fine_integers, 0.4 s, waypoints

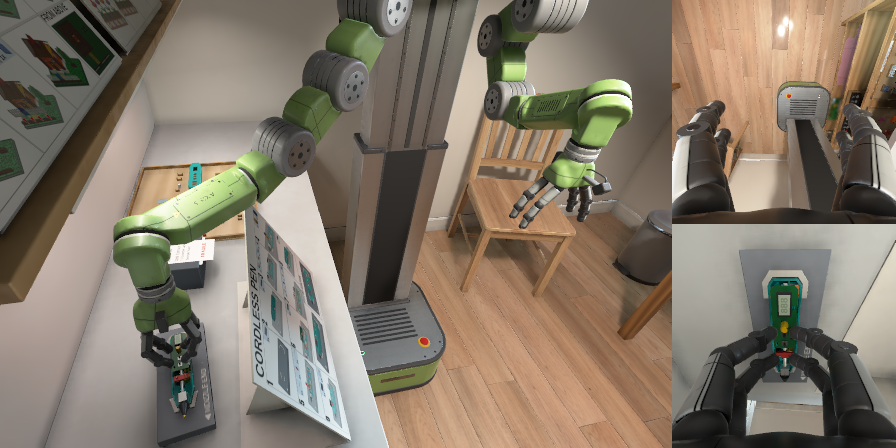R 433 -644 69, 16 2 -99, -15 99 -1, 12, tips 19 -14 147, 18 14 147, -18 14 146, -18 -14 146. L 348 172 239, 0 0 -100, 0 -100 0, 126, tips 18 74 147, 18 -74 147, -18 -74 147, -18 74 147. Base. Camera 891 -468 734, -75 20 -63, 22 97 5
43267,-64392,6923,-2297,29721,84,1240,1857,-1429,14690,1842,1412,14681,-1842,1360,14619,-1842,-1353,14613,34814,17173,23895,-31407,3,23,12610,1842,7400,14657,1842,-7408,14653,-1842,-7408,14653,-1842,7408,14653,0,0,0

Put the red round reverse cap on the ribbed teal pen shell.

43209,-64282,7675,-2306,29732,184,1302,1858,-1399,14694,1842,1455,14696,-1842,1372,14615,-1842,-1276,14614,34792,17179,23899,-31419,3,19,12610,1842,7400,14657,1842,-7408,14653,-1842,-7408,14653,-1842,7408,14653,68,0,1
